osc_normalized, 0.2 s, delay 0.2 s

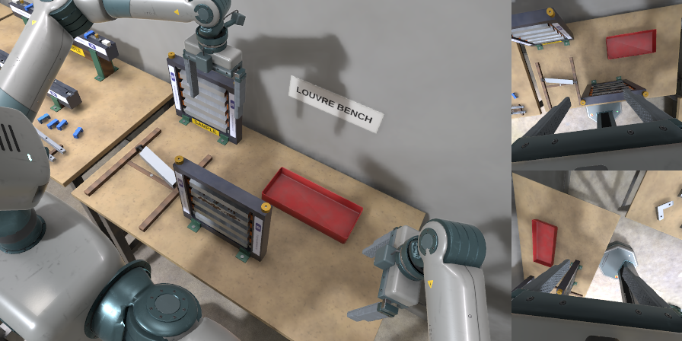R 379 -486 1167, 2 27 -96, -98 -19 -7, 128. L 577 22 1251, 0 0 -100, 0 -100 0, 128. Base. Camera 0 -437 1902, 54 31 -79, 53 -84 3

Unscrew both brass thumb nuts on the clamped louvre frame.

[0.051, 0.078, -0.023, -0.033, 0.031, -0.087, -1.00, 0.000, 0.000, 0.000, 0.000, 0.000, 0.000, -1.00, 0.000, 0.000, 0.000]
